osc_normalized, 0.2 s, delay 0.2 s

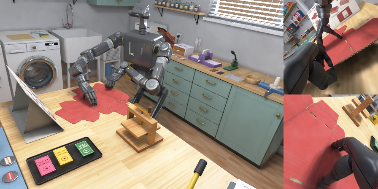R 589 -35 795, 1 3 -100, 2 100 3, 96, tips 15 -13 123, 21 106 124, 5 106 125, -13 107 122, -28 104 102. L 404 -32 815, 40 -1 -92, -92 3 -40, 0, tips 18 -31 109, 20 -46 104, 6 -45 63, -10 -43 56, -22 -42 50. Base. Camera 1498 888 1522, -77 -44 -46, -53 84 10

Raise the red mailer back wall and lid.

[0.004, 0.000, -0.005, 0.000, 0.006, -0.001, -1.00, 0.000, 0.000, 0.000, 0.000, 0.000, 0.000, 0.000, 0.000, 0.000, 0.000, 0.000, 0.000, 0.000, 0.000, 0.000, 0.127, -0.005, 0.230, 0.002, 0.162, 0.000, 1.00, 0.000, 0.000, 0.000, 0.000, 0.000, 0.000, 0.000, 0.000, 0.000, 0.000, 0.000, 0.000, 0.000, 0.000, 0.000, 0.000, 0.000, 0.000]
